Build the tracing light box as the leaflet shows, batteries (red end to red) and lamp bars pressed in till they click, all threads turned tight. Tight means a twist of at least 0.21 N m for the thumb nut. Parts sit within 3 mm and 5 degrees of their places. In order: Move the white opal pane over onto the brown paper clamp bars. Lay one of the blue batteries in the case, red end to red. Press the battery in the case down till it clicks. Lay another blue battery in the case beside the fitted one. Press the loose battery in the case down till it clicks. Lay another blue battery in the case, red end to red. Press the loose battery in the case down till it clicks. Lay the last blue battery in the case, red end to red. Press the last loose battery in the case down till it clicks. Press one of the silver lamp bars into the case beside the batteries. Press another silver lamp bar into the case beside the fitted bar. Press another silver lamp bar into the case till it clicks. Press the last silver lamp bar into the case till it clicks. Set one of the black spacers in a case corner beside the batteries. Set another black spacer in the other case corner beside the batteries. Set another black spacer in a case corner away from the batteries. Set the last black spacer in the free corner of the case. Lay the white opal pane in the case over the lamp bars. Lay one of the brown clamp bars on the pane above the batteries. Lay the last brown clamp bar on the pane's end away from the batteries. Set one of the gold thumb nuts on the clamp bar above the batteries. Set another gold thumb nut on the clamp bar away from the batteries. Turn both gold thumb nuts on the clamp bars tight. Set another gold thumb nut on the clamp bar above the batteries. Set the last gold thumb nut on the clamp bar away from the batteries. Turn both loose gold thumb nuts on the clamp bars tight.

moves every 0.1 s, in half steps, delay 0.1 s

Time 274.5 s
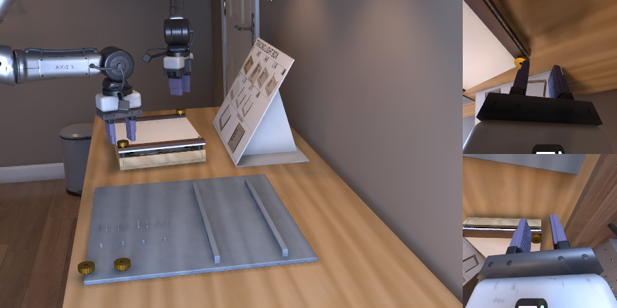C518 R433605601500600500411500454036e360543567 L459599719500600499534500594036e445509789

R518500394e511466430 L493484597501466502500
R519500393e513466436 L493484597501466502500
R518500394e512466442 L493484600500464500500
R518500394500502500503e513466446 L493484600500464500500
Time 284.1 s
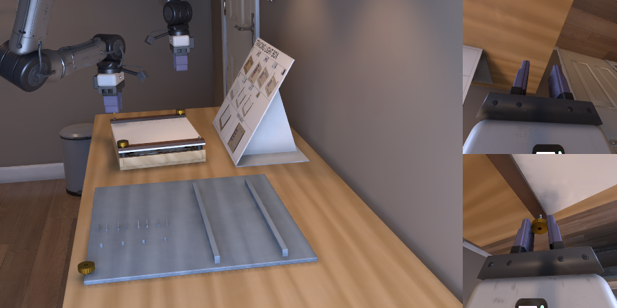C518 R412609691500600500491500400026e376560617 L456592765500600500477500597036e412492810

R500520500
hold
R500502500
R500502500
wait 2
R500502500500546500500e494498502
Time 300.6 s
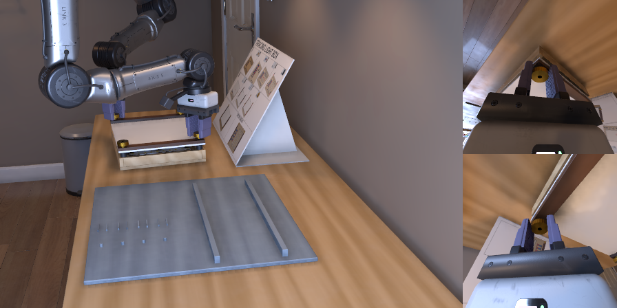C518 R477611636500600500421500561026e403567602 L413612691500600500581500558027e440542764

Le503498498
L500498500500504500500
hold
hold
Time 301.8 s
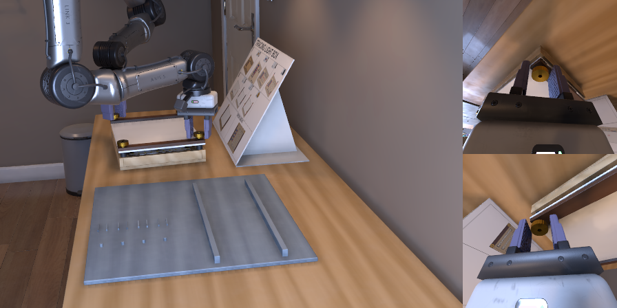C518 R477612637500600500400500507035e410567590 L413612690500600500557501582036e429546768

R500500500501394502500e561480436 L500500500502414499500
R500500500500394500500 L500500500502414499500
R502498499500392500500 L500500500500414500500
R500500500501394502500 L500500500500414500500
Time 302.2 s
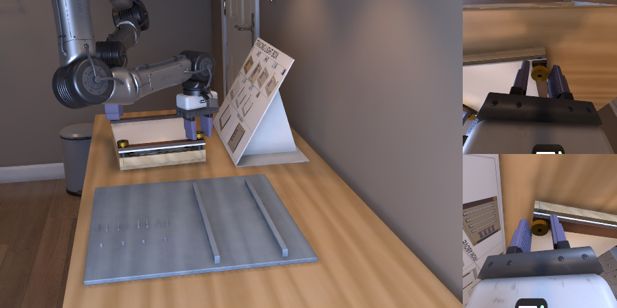C518 R477612636501600500432500427035e425562573 L413612690500600500488500599036e412550771

R500500500501394502500 L500500500500412500500
R500500500500394500500e562470463 L499500498500412500500
R500500500500394500500 L500500500502414499500
R502500499500394500500 L500500500502414499500
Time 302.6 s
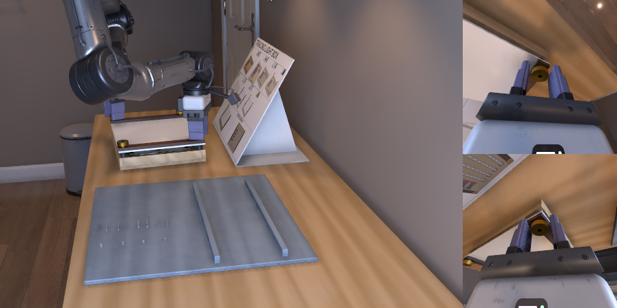C518 R476612636500600500503500400035e438555565 L413612690499600500431500572036e399553770

R500500500498392501500 L500500500499414498500
R498500501498392501500 L500500500499414498500
R501498502501394502500 L500500500500414500500
R502498499501394502500 L499500498500412500500
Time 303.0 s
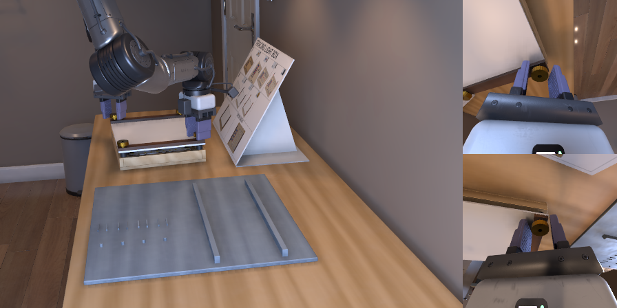C518 R476612636500600499566499425035e446551562 L413612691500600500403500525036e390554768

R500500500500394500500 L500500500500414500500
R498500501500392500500 L500500500500414500500
R501500502500392500500 L500500500500414500500
R502500499500394500500 L499500498500414500500
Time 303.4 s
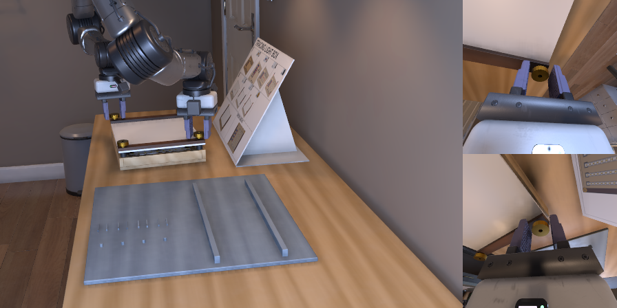C518 R476612637500600500600500504035e458543560 L413612691500600500411500454036e374556762

R500500500500394500500 L500500500502414499500
R498498501500392500500e547466504 L500500500500412500500
R500498500500392500500 L500500500500412500500
R502500499498392501500 L500500500500414500500
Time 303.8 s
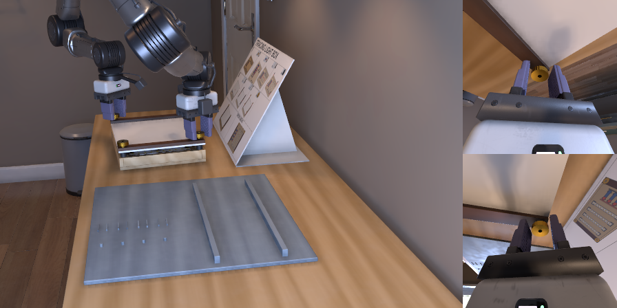C518 R476612637500600500575500566035e465538560 L413612690500600500449500414036e365556756

R500500500498392501500 L499500498500414500500
R500500500500392500500 L500500500502414499500
R500500500500394500500 L502500499502414499500e451494439
R500500500500392500500 L500500500500412500500
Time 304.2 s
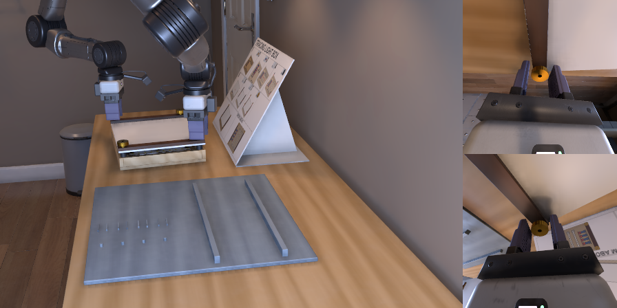C518 R477612636500600500506500600035e473531562 L413612691500600500510500401036e352555745

R501500502500394500500 L500500500500414500500
R500500500500392500500 L500500500500414500500
R500500500498400501500 L500500497500420500500
R500498500498436501500 L500500500500448500500
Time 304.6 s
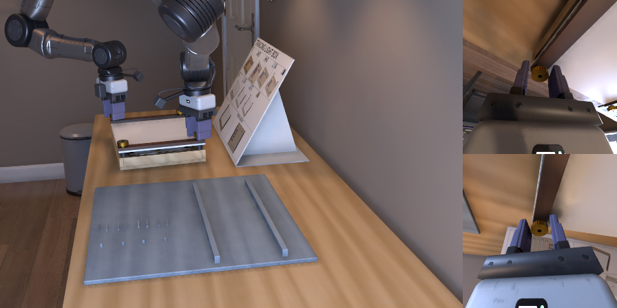C518 R476612636500600500426500568035e483523567 L413612691500600500573500432036e340552725

hold
hold
R500500500501500502465 L500498500502502499464
hold
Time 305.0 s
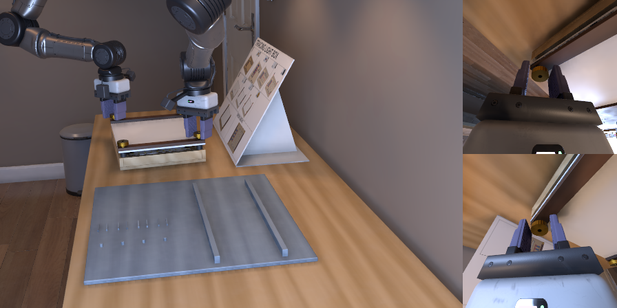C518 R476612636500600499415500553035e484522568 L413612691500600500583500444036e339551723

L500500500500500500500
hold
hold
hold
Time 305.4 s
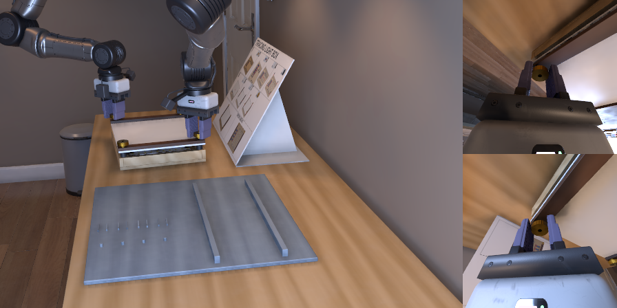C518 R477612636500600500415500553027e484522568 L413612690500600500583500444027e339551723

hold
hold
R500500500500546500500 L500500500500536500500e519510543
R498500501500590500500 L500500500500574500500
R498500501500610500500 L500500500500590500500
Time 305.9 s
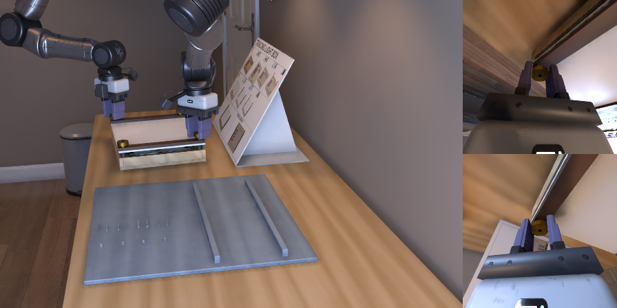C518 R477612636500600500436500576027e481525565 L413612690500600500566500425027e343553731

R500500500500610500500 L501500502500590500500
R500500500500610500500 L500500500500590500500
R500500500500610500500 L502500499500590500500
R500500500500610500500 L502500499500592500500e564508567
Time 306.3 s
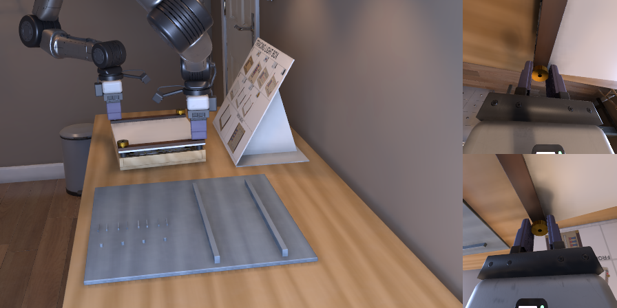C518 R477612636500600500500500600027e475530562 L413612691500600500515500401027e350555742

R500500500500610500500 L502500499500592500500
R500500500500610500500 L502500499500590500500
R500500500500610500500 L502500499500590500500
R500500500500610500500 L502500499500590500500
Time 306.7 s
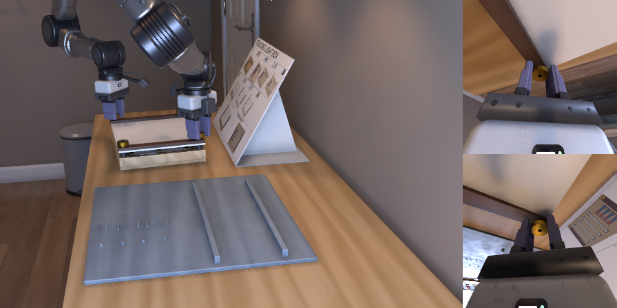C518 R477612636500600500572500569027e466537560 L413612691500600500451500413027e363556755

R500500500500610500500 L502500499500590500500
R500500500500610500500 L502500499500590500500
R500500500500610500500e461528503 L502500499500590500500
R500500500500608500500 L502500499500590500500
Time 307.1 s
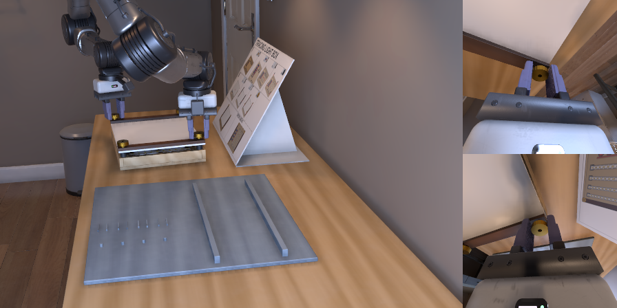C518 R477612636500600500600500495027e457544560 L413612691500600500408500461027e376556763

R500500500500610500500 L502500499500590500500
R498500501500610500500 L500500497500590500500
R498500501500610500500 L499500498500590500500
R498500501500610500500 L499500498500590500500
